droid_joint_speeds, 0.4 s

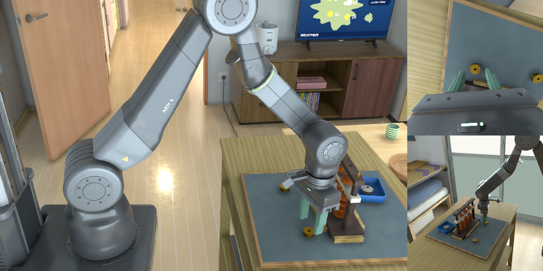R joints -14 46 90 0 44 -9, 552 53 858, 0 0 -100, -39 92 0, 48. Torso joints 458. Base. Camera 285 -685 1534, 1 86 -51, 100 -1 0

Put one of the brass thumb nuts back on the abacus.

[0.00, 0.12, 0.01, 0.00, -0.13, 0.00, 0.63, 0.000, 0.000, 0.000, 0.000]
